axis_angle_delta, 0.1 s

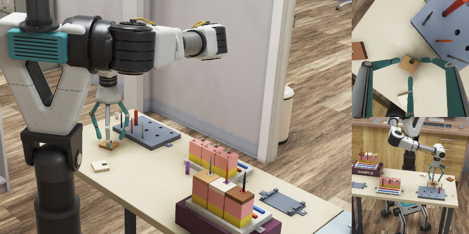R 452 -9 29, 0 0 -100, -30 -95 0, 69, tips 0 -41 200, 35 20 200, -35 20 199. Base. Camera -1150 -524 902, 89 16 -42, 19 -98 3

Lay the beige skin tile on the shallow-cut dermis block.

position: -0.2 0.0 -0.9; rotation: 0.10 0.16 -0.98 0.5; gripper: 6.9; thumb: 0.0 0.0 0.0; index: 0.0 0.0 0.0; middle: 0.1 -0.1 0.0
base: 0.0 0.0 0.0
